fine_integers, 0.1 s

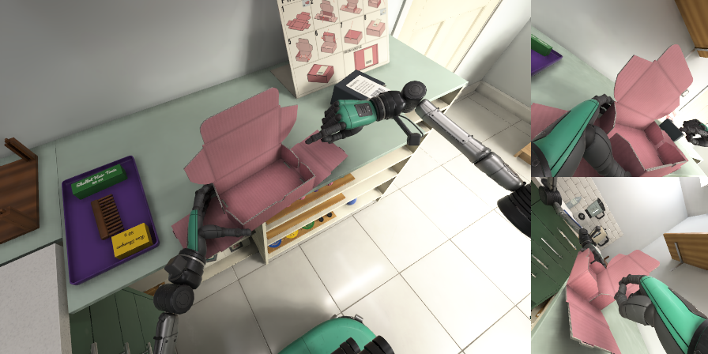R 591 -224 979, 37 53 -76, 2 82 58, 0, tips 33 79 94, 28 110 121, 5 41 64, -10 37 58, -22 38 55. L 552 60 942, 14 -97 -18, -99 -13 -7, 96, tips 13 29 113, 22 -124 112, 5 -122 116, -12 -120 114, -27 -114 95. Base. Camera 271 109 1464, 50 -25 -83, -49 -87 -3
59092,-22448,97891,1850,26526,8349,0,3281,7923,9423,2832,11009,12098,529,4054,6435,-991,3739,5847,-2175,3782,5472,55249,6036,94157,14193,-13255,12646,9600,1321,2897,11297,2152,-12410,11192,483,-12188,11571,-1232,-11980,11383,-2701,-11399,9487,0,0,0

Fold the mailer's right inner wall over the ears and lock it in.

56221,-27000,97547,4322,26006,7871,0,3247,7848,9476,2828,11027,12087,532,4056,6424,-1037,3765,5905,-2148,3788,5456,55287,5914,93671,14147,-13067,12591,9600,1395,2856,11309,2146,-12224,11241,488,-12027,11624,-1232,-11775,11443,-2736,-11355,9510,0,-5,2
